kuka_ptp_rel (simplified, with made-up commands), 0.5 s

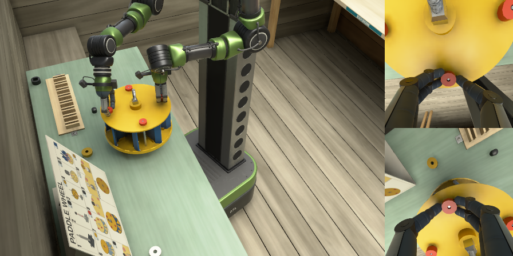R joints -28 5 93 16 -61 155, 492 23 190, 0 0 -100, -65 -76 1, 22, tips 0 -21 145, 12 19 146, -12 17 146. L joints -15 -17 115 40 -105 82, 304 88 190, 0 -1 -100, -52 -85 0, 22, tips 0 21 145, 12 -17 146, -12 -19 147. Torso joints 816. Base. Camera 978 1082 1230, -45 -54 -71, -77 64 -1

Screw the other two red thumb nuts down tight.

R: PTP_REL {A1 3.97, A2 9.52, A3 -12.33, A4 17.97, A5 -32.37, A6 -55.20}
R: GRIP(30.5)
R: SET_thumb({thumb_x 0.0, thumb_y -3.8, thumb_z 0.3})
R: SET_index({index_x 0.0, index_y 2.8, index_z 0.2})
R: SET_middle({middle_x 0.0, middle_y 2.7, middle_z 0.0})
L: PTP_REL {A1 -6.22, A2 -9.05, A3 6.04, A4 -15.20, A5 37.75, A6 50.43}
L: GRIP(29.6)
L: SET_thumb({thumb_x 0.0, thumb_y 3.0, thumb_z -0.2})
L: SET_index({index_x 0.0, index_y -4.4, index_z 0.1})
L: SET_middle({middle_x 0.0, middle_y -3.2, middle_z 0.5})
